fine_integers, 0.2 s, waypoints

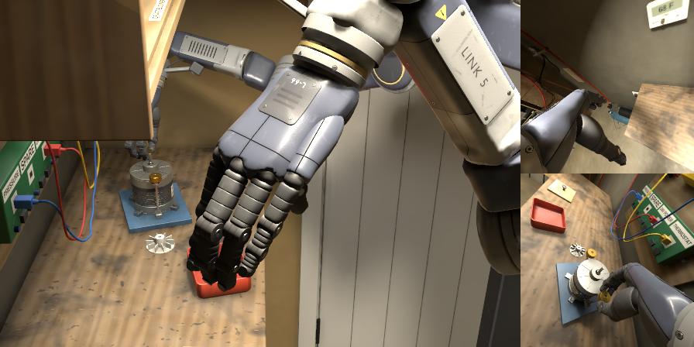R 432 -611 977, -1 0 -100, 80 60 0, 17, tips 17 30 125, 24 61 126, 6 62 125, -9 40 60, -21 40 54. L 626 279 1353, 4 -9 -100, -93 -36 -1, 96, tips 15 12 123, 21 -106 124, 4 -106 125, -13 -107 122, -28 -104 102. Base. Camera 850 722 1678, -40 -78 -48, -89 46 0
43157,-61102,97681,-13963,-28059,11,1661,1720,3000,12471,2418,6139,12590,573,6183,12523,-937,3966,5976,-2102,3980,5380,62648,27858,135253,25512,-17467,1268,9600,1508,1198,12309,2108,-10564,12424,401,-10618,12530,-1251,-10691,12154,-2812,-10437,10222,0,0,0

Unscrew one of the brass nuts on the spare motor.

43304,-61090,97646,-14640,-27677,10,2049,1616,2748,12469,2412,6385,12583,571,6531,12514,-947,3978,6085,-2014,4001,5419,62698,27802,135243,25504,-17462,1265,9600,1508,1199,12309,2108,-10564,12424,400,-10618,12530,-1252,-10691,12154,-2812,-10437,10222,6,-8,0
